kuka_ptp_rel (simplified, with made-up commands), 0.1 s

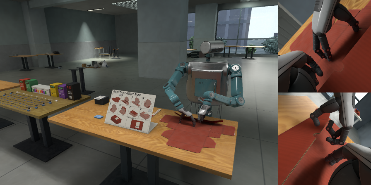R joints 65 16 -55 59 80 -66 -59, 580 -59 765, 2 2 -100, 10 99 2, 96, tips 16 -9 122, 21 106 124, 3 108 125. L joints 45 12 -48 99 15 -88 39, 521 46 780, -10 2 -100, -98 19 10, 24, tips 16 -20 105, 16 -75 108, 6 -43 74. Torso joints 241. Base. Camera 1944 250 1451, -84 -46 -29, -47 88 -3

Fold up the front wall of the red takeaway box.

R: PTP_REL {A1 0.06, A2 -0.12, A3 0.01, A4 -0.28, A5 0.04, A6 -0.01, A7 -0.15}
R: GRIP(85.4)
L: PTP_REL {A1 -0.11, A2 0.07, A3 0.00, A4 -0.07, A5 -0.01, A6 0.17, A7 -0.03}
L: GRIP(23.3)
